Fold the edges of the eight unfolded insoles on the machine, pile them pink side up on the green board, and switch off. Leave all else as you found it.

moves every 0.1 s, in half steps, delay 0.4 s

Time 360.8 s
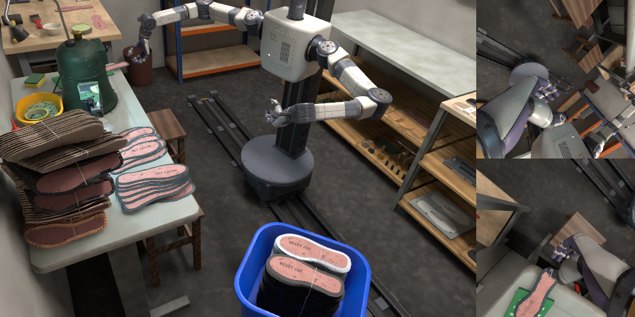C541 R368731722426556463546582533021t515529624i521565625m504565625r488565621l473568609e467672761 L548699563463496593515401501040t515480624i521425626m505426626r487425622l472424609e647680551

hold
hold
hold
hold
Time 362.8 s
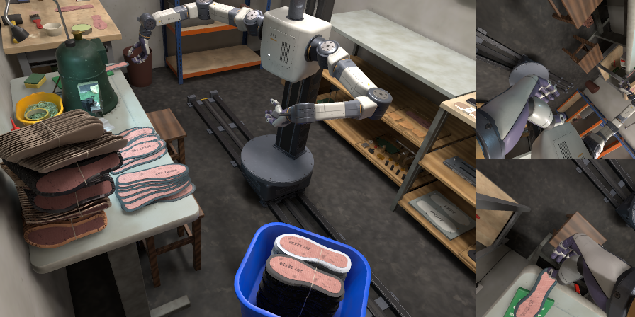C541 R368731722426556463546582533021t515529624i521565625m504565625r488565621l473568609e466672761 L548699563463496593515401501040t515480624i521426626m505426626r487425622l472424609e647680552

R517500487 B496486504
R517500487500502500500 B496486504
R518502485 B495485504
R517500487500502500500 B495485504
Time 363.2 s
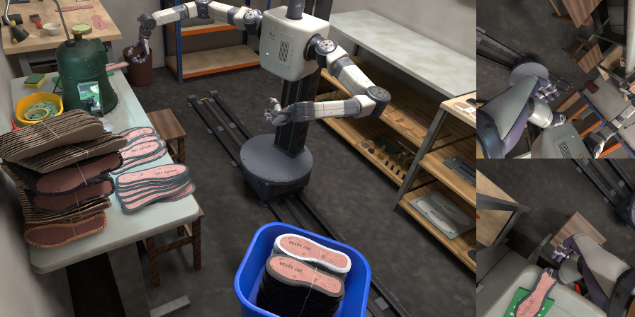C541 R368731722426556463546582533021t515529624i521565625m504565625r488565621l473568609e465672764 L547699566463496593515401501040t515480624i521426626m505426626r487425622l472424609e646680555

R517500487 B496486504
R513500486500502500500 B496487504
R513500486 B496488504
R512498489 B497490503
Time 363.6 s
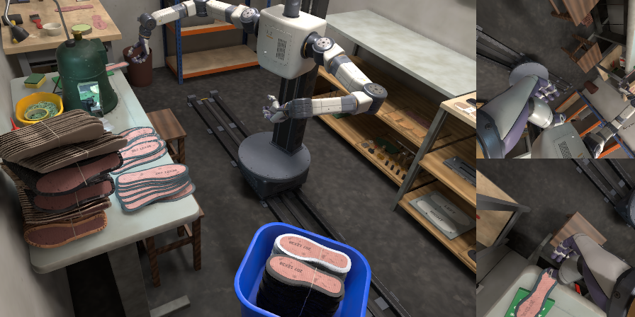C541 R368731722426556463546582533021t515529624i521565625m504565625r488565621l473568609e461670771 L546699572461496592515401502040t515480624i521425626m505426626r487425622l472424609e644680563

R509500493 B497492502
R506500494 B498495501
B499497501
hold
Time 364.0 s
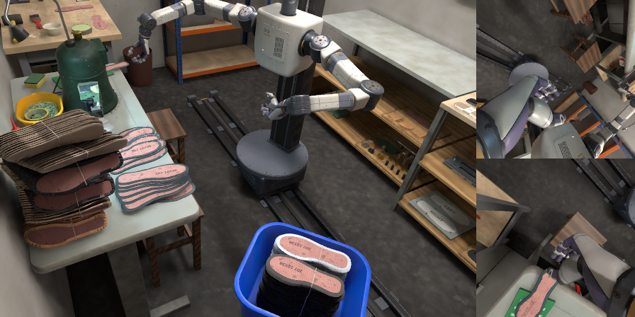C541 R368731722426556463546582533021t515529624i521565625m504565625r488565621l473568609e458670775 L544699576460496592515401502040t515480624i521425626m505426626r487425622l472424609e643680568

hold
hold
hold
hold
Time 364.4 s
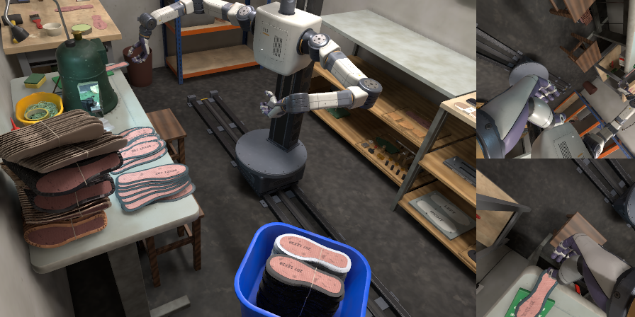C541 R368731722426556463546582534021t515529624i521565625m504565625r488565621l473568609e458670776 L544699578460496592515401502040t515480624i521425626m505426626r487425622l472424609e643680570

hold
hold
hold
hold
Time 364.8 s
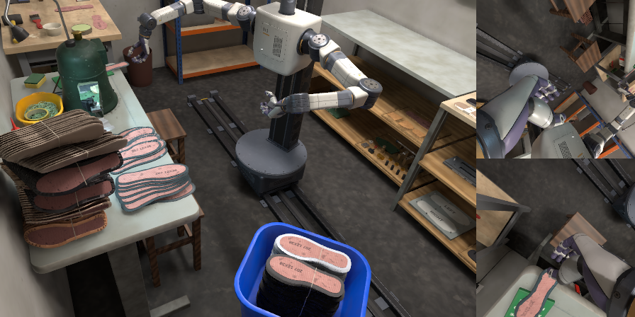C541 R368731722426556463546582534021t515529624i521565625m504565625r488565621l473568609e458670776 L544699578460496592515401502040t515480624i521426626m505426626r487425622l472424609e643680570

R490500492 L525522496482510490500
R481500483 L551546488467518478500
R474500476 L568558475457520472500
R474500478500502500500 L573560462454516473500
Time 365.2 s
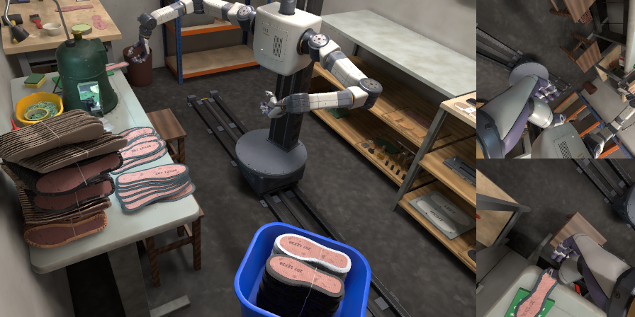C541 R368731722426556463546582534021t515529624i521565625m504565625r488565621l473568609e458670776 L544699578460496592515401502040t515480624i521426626m505426626r487425622l472424609e643680570

R472500476 L582558448452510475500
R471500475 L586554437450506478500
R469500474 L591546428452502481500
R467500474 L592540424453498484500
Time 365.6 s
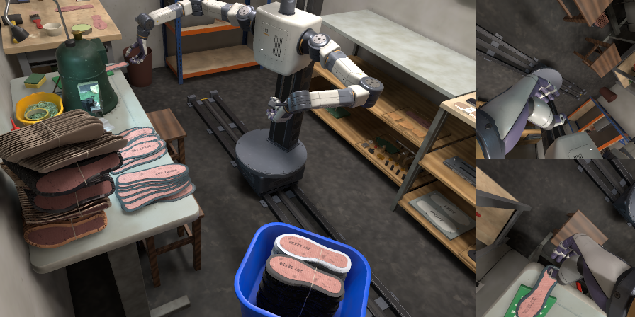C541 R364731719426556463546582534021t515529624i521565625m504565625r488565621l473568609e454673771 L554708575471521593502403523040t515480624i521426626m505426626r487425622l472424609e646678571

R467500472500500500500 L593532422454496486500
R467500472 L595524421453496488500
R467500474 L599518422455496491500
R467500474 L602512425456496493500
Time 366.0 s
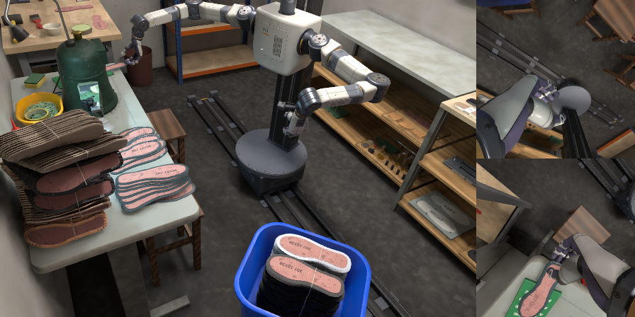C541 R358731714426556463546582533021t515529624i521565625m504565625r488565621l473568609e450677764 L572720561479554581490416553040t515480624i521426626m505426626r487425622l472424609e655674576

R467500472 L605506429456496493500
R467500472 L606500433456496493500
R467500474 L609494436456498491500e550468562
R465502473 L613488442456498491500e545466564
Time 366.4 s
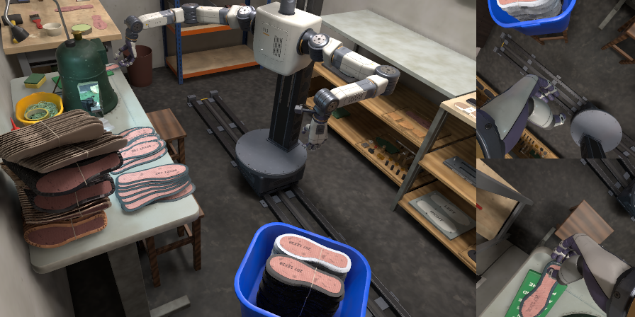C541 R353731709426556463546582533021t515529624i521565625m504565625r488565621l473568609e447679757 L589725547482576563483435574040t515480624i521426626m505426626r487425622l472424609e663669582

R471502475 L613482448456500491500e543462570
R478500479m499501501 L617478456456500491500e541460576
R499494496m499502501 L618470465456502491500
R525484509 L619464474457504489500
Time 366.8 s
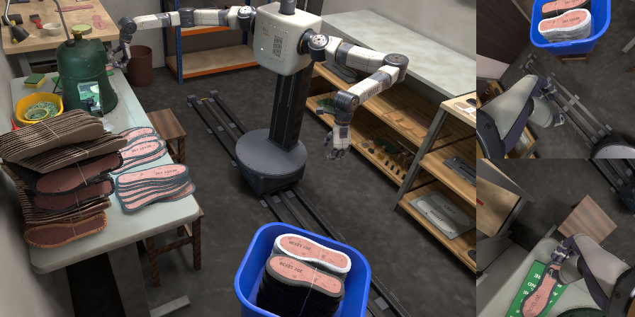C541 R345731703426556463546582533020t515529624i521565625m504564625r488565621l473568609e442681743 L613726530486593534478464591040t515480624i521426626m505426626r487425622l472424609e675660596

R548460519 L620460485458506487500
R565438520497500501500 L620458495458508486500e528480590
R580432519494498504500 L623456505458510486500e527490598
R591442517491496507500m501499499 L612458514463510485500
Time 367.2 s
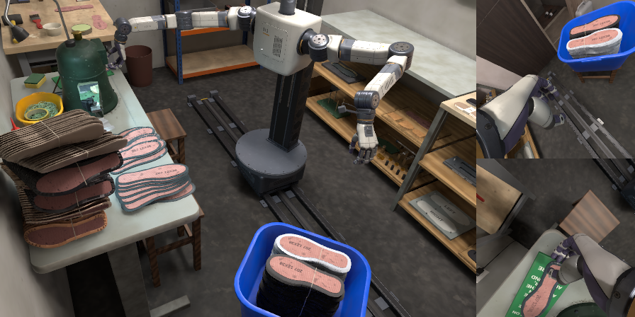C541 R343730700426556463546582533021t515529624i521565625m503565626r488565621l473568609e442681742 L637721520492600505478493597040t515480624i521426626m505426626r487425622l472424609e682652612

R602454517488494511500 L574472513476506490500
R607462514485494514500 L530490506489502494500
R609466510484492516500
R609468508483492513500 L499502497
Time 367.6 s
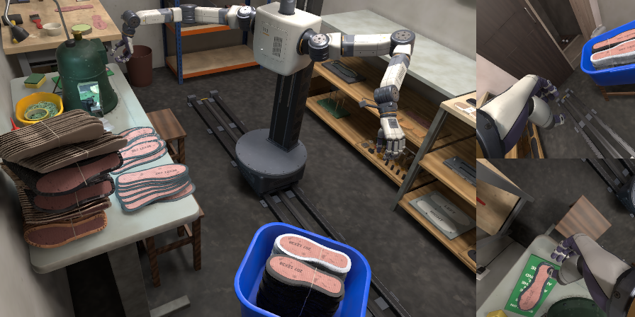C541 R356719704425554462544584532021t515529624i521565625m503565626r488565621l473568609e449675762 L662713518501597477485523596040t515480624i521426626m505426626r487425622l472424609e687649630

R612468512483492513500e584444580
R606470512483492513500
R569480507488494509500
R529492502
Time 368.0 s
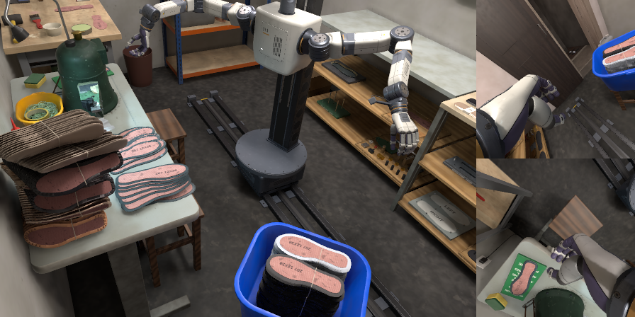C541 R377711706422542454534591525020t515529624i521565625m504564625r488565621l473568609e463664782 L668710519505595469488531594040t515480624i521426626m505426626r487425622l472424609e688650633

R503500499
hold
hold
hold
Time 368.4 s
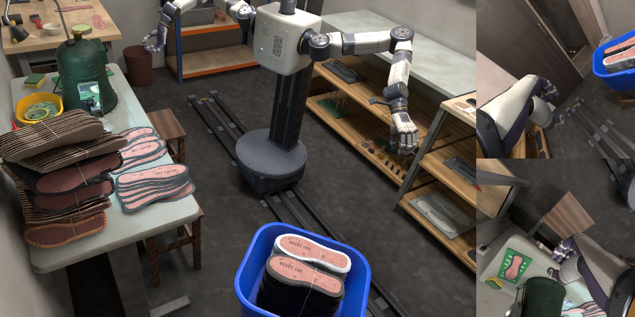C541 R394705708421531448526595518020t515529624i521565625m504564625r488565621l473568609e474658791 L668710519504595469487531594040t515480624i521426626m505426626r487425622l472424609e688650633

hold
hold
hold
hold
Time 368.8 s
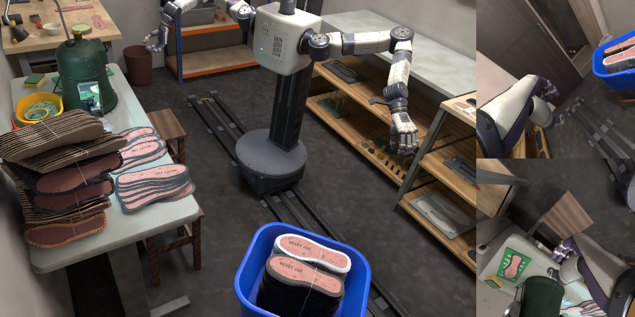C541 R394705708421531447526595517020t515529624i521565625m504564625r488565621l473568609e474658791 L668710519505595469487531594040t515480624i521426626m505426626r487425622l472424609e688650633

hold
hold
hold
hold
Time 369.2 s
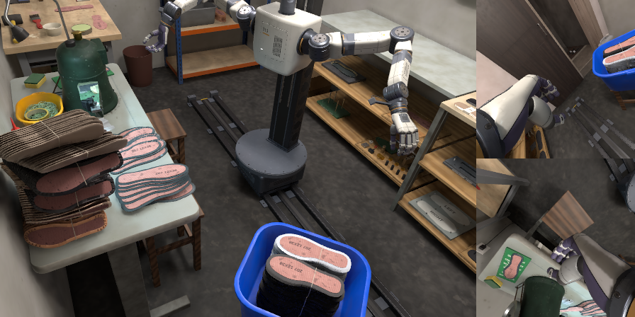C541 R394705708421532447526595517020t515529624i521565625m504564625r488565621l473568609e474658791 L668710519505595470487531594040t515480624i521426626m505426626r487425622l472424609e688650633

hold
hold
hold
hold
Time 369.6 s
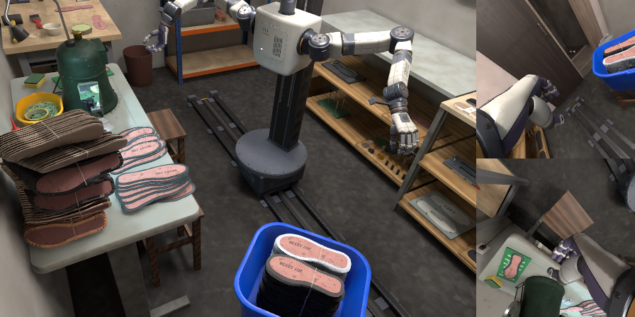C541 R394705708421532447526595517020t515529624i521565625m504564625r488565621l473568609e474658791 L668710519505595470487531594040t515480624i521426626m505426626r487425622l472424609e688650633

hold
hold
hold
hold
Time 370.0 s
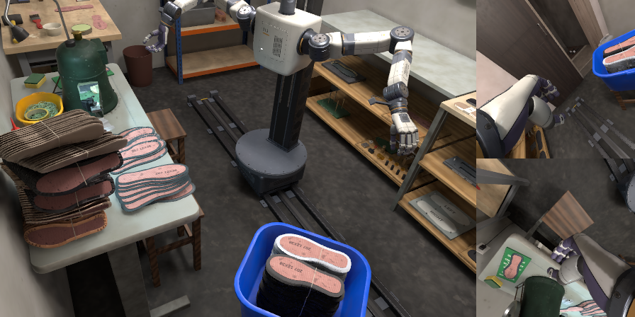C541 R394705708421532447526595517020t515529624i521565625m504564625r488565621l473568609e474658791 L668710519505595470487531594040t515480624i521426626m505426626r487425622l472424609e688650633

hold
B500500499
B501502495
B502505487
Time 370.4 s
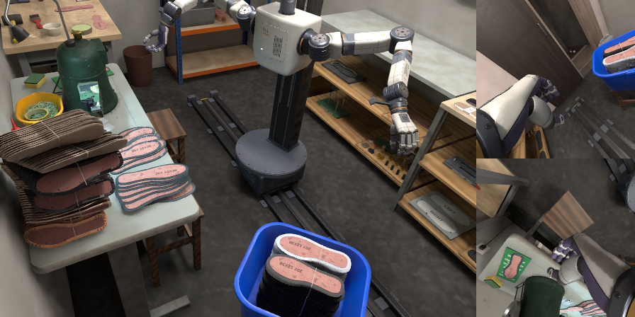C541 R394705708421532447526595517020t515529624i521565625m504564625r488565621l473568609e474658791 L668710519505595470487531594040t515480624i521426626m505426626r487425622l472424609e688650633

B503508479
B504511470
B504515462
B504519455
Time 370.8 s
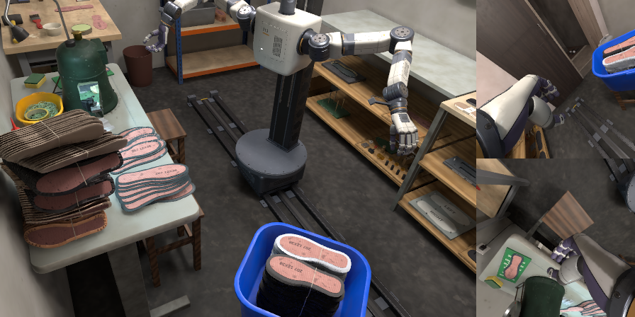C541 R394705709421531448526595517020t515529624i521565625m504564625r488565621l473568609e475658791 L667710519504595469488531594040t515480624i521426626m505426626r487425622l472424609e688650632

B505521449
B506524442
B505528436
B503531431
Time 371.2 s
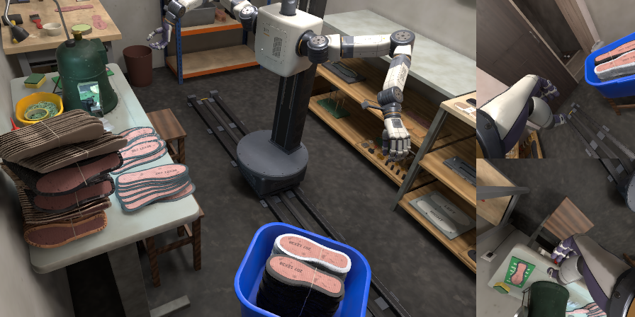C541 R398706720417532454528595515020t515529624i521565625m504564625r488565621l473568609e485658795 L654710508502595469496531595040t515480624i521426626m505426626r487425622l472424609e684650619

B502534427
B501537421
B498538420
B496539418
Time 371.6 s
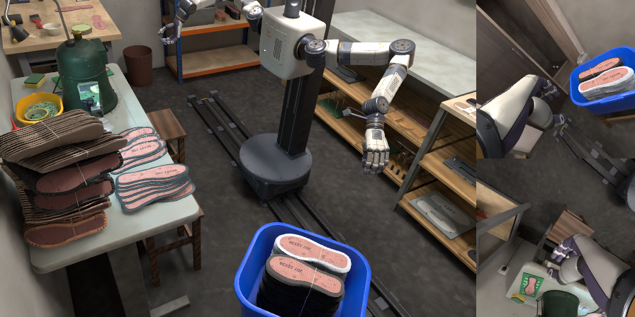C541 R412706743410532471530595509020t515529624i521565625m504564625r488565621l473568609e517658801 L623710486496595470514531594040t515480624i521426626m505426626r487425622l472424609e672650586

B494540415
B491539416
B488539415
B486537417
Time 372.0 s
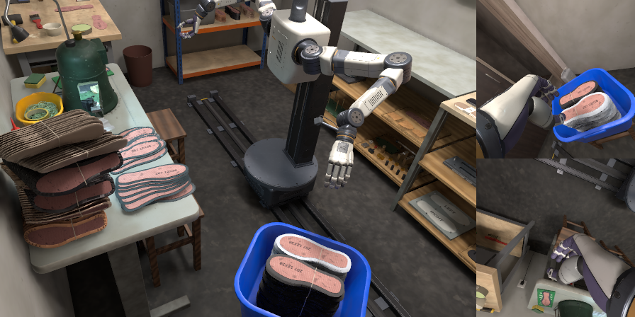C541 R435705764406531490531595503020t515529624i521565625m504564625r488565621l473568609e545658801 L589710470490595471533531589040t515480624i521426626m505426626r487425622l472424609e660650562

B485535419
B484533421
B482530424
B482526429
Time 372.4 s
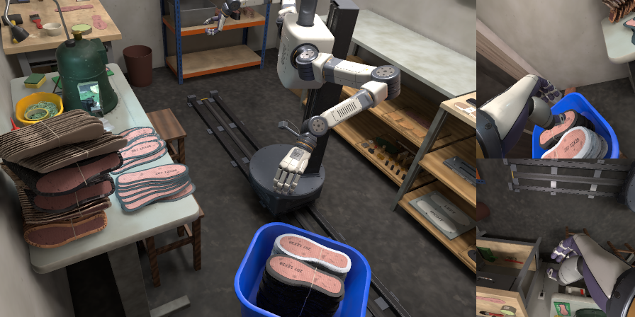C541 R472705785406531514531595495020t515529624i521565625m504564625r488565621l473568609e587658793 L548710462483595475554531578040t515480624i521426626m505426626r487425622l472424609e639650532

B483523434
R499502502500500500500 B483520438
B484517446
R500500500 B486514453
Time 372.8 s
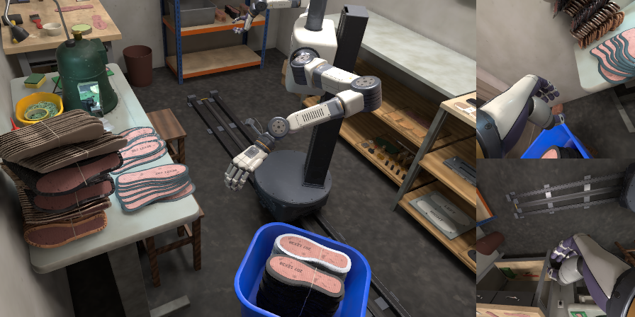C541 R519705798413531538529595487020t515529624i521565625m504564625r488565621l473568609e636658774 L508710466477595480573531562040t515480624i521426626m505426626r487425622l472424609e612650509

B488511459
B490508467
B492506475
B495504483
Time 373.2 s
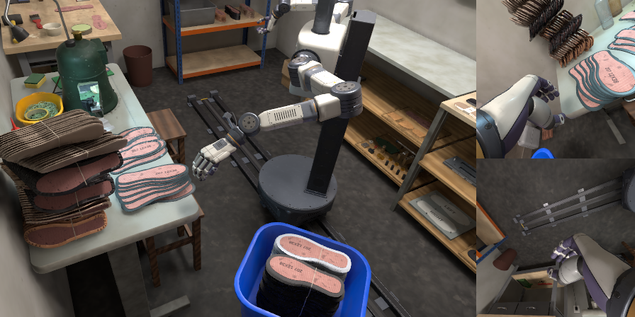C541 R553705802421531552526595483020t515529624i521565625m504564625r488565621l473568609e663657758 L484710477474595484582531548040t515480624i521426626m505426626r487425622l472424609e595650502

B497502491
hold
hold
hold
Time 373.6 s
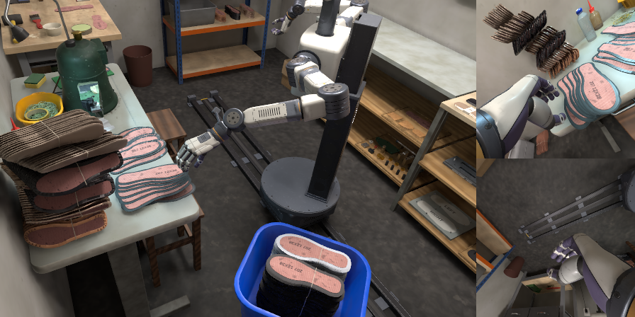C541 R572705802426531559524595480020t515529624i521565625m504564625r488565621l473568609e675657750 L473710485472595486586531540040t515480624i521426626m505426626r487425622l472424609e588650499

hold
hold
hold
hold
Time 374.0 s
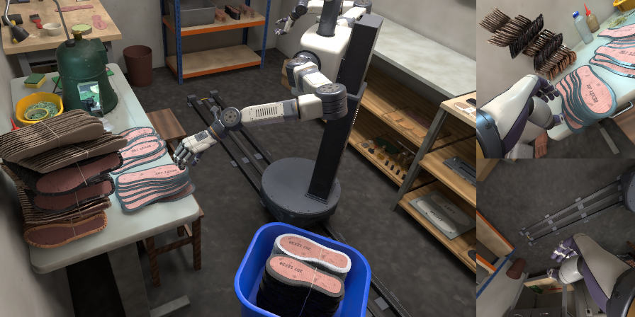C541 R574705802426531560524595480020t515529624i521565625m504564625r488565621l473568609e676657750 L472710486472595487587531539040t515480624i521426626m505426626r487425622l472424609e587650499

hold
hold
hold
Lt512494501i500491500m499496501
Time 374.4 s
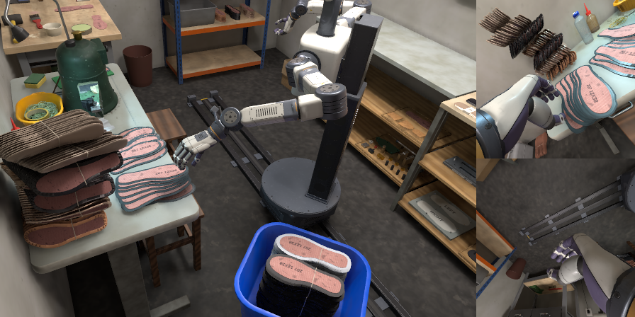C541 R573705802426531560524595480020t515529624i521565625m504564625r488565621l473568609e676657750 L472710485472595487587531540040t515480624i521426626m505426626r487425622l472424609e587650499

Lt539476494i502470497m499479503r500489501l499497500
Lt551455479i504449486m500457499r498465498l496485497
Lt538440462i505446475m500441486r497448489l492472491
Lt503438455i503464476m501446476r496447477l491465483
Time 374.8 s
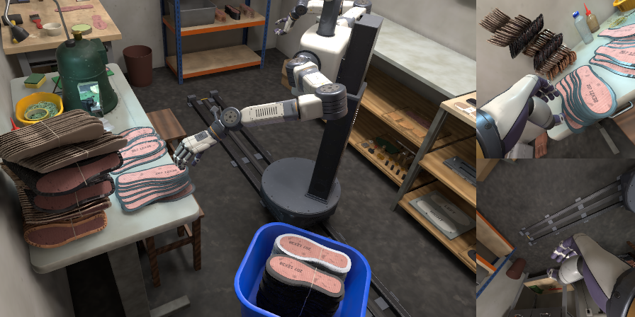C541 R573705802426531560524595480020t515529624i521565625m504564625r488565621l473568609e676657750 L472710485472595487587531540040t515480624i521426626m505426626r487425622l472424609e587650499

Lt487458469m500469482r498471484l494474484
Lt491482485m500488491l497486489
Lt496497498i501502502m500504503r500501500
Lt497508510i502512511m500548520r501519511l500505504
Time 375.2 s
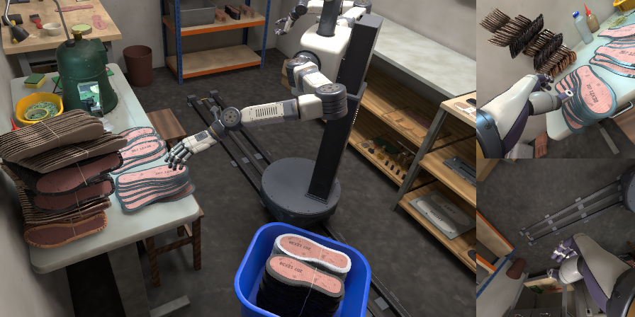C541 R573705802426531560524595480020t515529624i521565625m504564625r488565621l473568609e676657750 L472710485472595487587531540045t569438605i525374613m504382625r485391620l468408606e587650499

Lt489514517i503519516m501596500r504571512l505540515
Lt480519516i502522516m501595459r507596475l514575495
Lt477515510m501555439r506573444l515570462
Lt485509505i500510505r503528446l519534454
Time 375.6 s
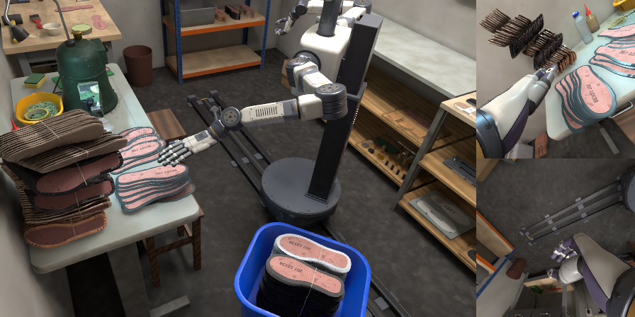C541 R573705802426531560524595480020t515529624i521565625m504564625r488565621l473568609e676657750 L472710485472595487587531540028t560398575i526359599m504352608r483362604l462382590e587650499

Lt494504501i500507503l507506471
Lt499503501m500500495r500499493l500500491
Lm500500498l500500497
Lt500502500r500500499l500500498
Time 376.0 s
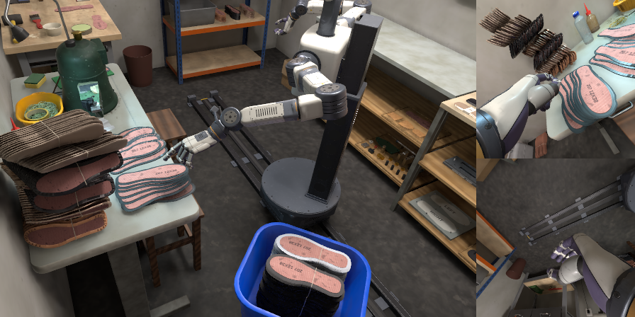C541 R574705802426531560524595480020t515529624i521565625m504564625r488565621l473568609e676657750 L472710485472595487587531540000t536418595i529384619m505460573r490463573l478462574e587650499

L485522520500498500500t500501499r500500499l500500498
L463550546500494500500
L442570569500494500500l500499499
L439574572500492500500
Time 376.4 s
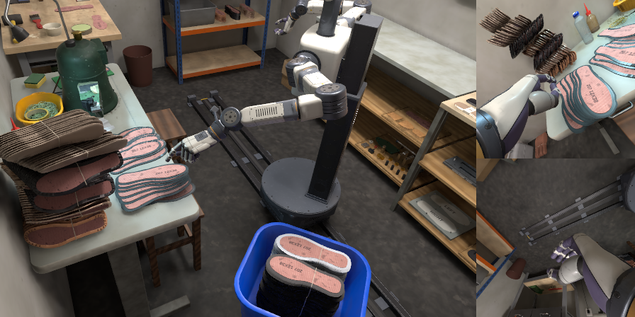C541 R574705802426531560524595480020t515529624i521565625m504564625r488565621l473568609e676657750 L472710485472595487587531540000t533421596i529389621m506460564r490462559l478464557e587650499

L445570566500492500500l500499499
L454566554500494500500
L469562529e442528503
L482558509500498500500
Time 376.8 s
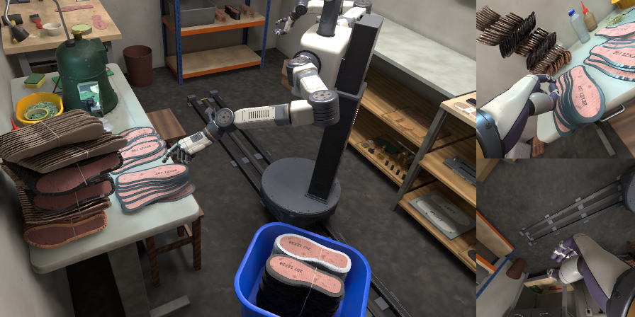C541 R573705802426531560524595480020t515529624i521565625m504564625r488565621l473568609e676658750 L465720495473595486585531542000t533422595i529390621m506460564r490462559l478463555e576659497

L492540497
hold
hold
hold
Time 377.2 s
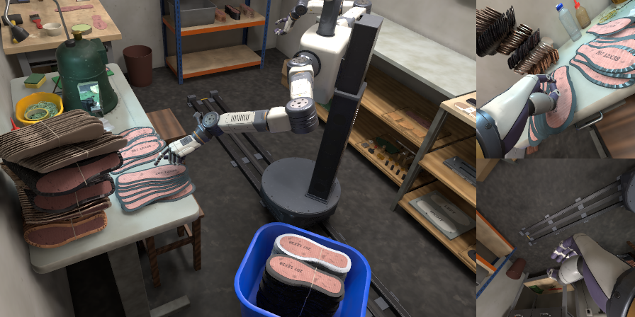C541 R573705802426531560524595480020t515529624i521565625m504564625r488565621l473568609e676657750 L457732504473595485584531545000t533422595i529390621m506460564r490462559l478462554e565664497

hold
hold
hold
hold
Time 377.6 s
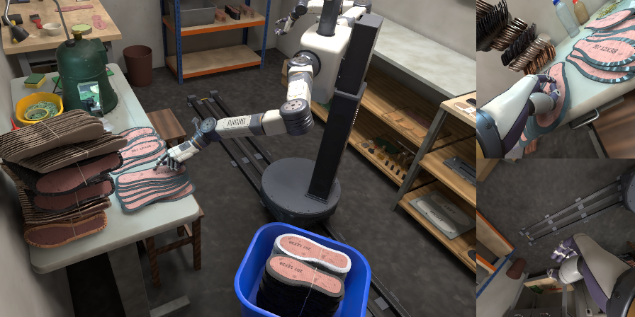C541 R574705802426531560524595480020t515529624i521565625m504564625r488565621l473568609e676657750 L456737503473595485583531546000t533422595i529390621m506460564r490462559l478462554e562665497

hold
L500504500
L500508500
L500508500
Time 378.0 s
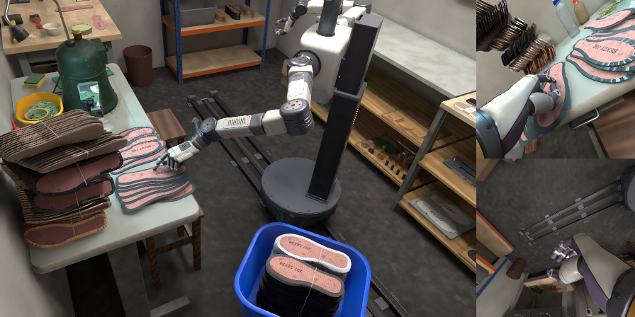C541 R573705802426531560524595480020t515529624i521565625m504564625r488565621l473568609e676657750 L456737503473595485583531546000t533422595i529390621m506460564r490462559l478462554e562665497

L500506500
L500508500
L500510500i499501501
L498510499
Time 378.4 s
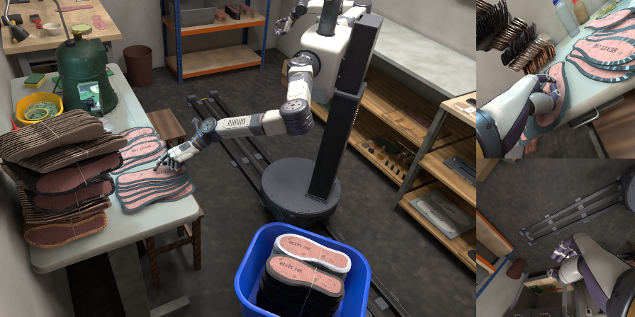C541 R574705802426531560524595480020t515529624i521565625m504564625r488565621l473568609e676657750 L456738503473595485583531546000t533422595i529390621m506460564r490462559l478462554e562665497

L500498500i499502501
L501498498i499503501
hold
hold
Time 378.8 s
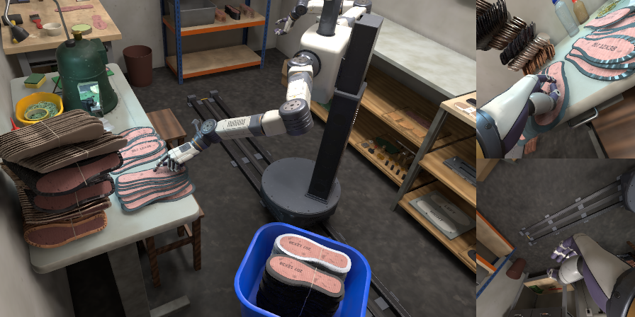C541 R574705802426531560524595480020t515529624i521565625m504564625r488565621l473568609e676657750 L456738503473595485583531546000t533422595i529388621m506460564r490462559l478462554e562665498

Li499503501
hold
L502502501
L507502505
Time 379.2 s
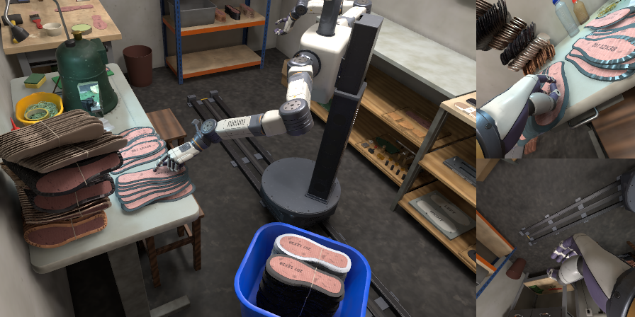C541 R574705802426531560524595480020t515529624i521565625m504564625r488565621l473568609e676657750 L456738503473595485583531546000t533422595i529389621m506460564r490462559l478462554e562665498

L513504506
L520504509i500503501
L525502513i500504501
L530502517
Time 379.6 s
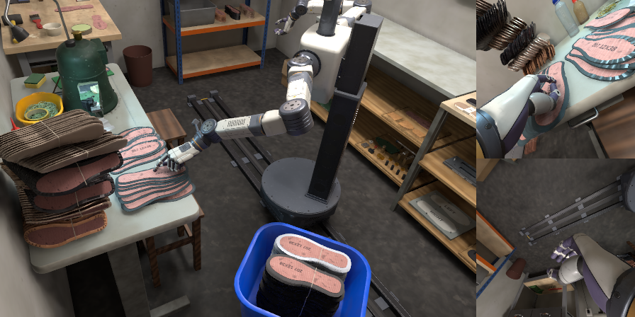C541 R574705802426531560524595480020t515529624i521565625m504564625r488565621l473568609e676657750 L456738503473595485583531546000t533422595i529389621m506460564r490462559l478462554e562665497

L532504518i499504501
L532504518
L531502515e531512496
Re500500500 L529502514i499504502e539532497
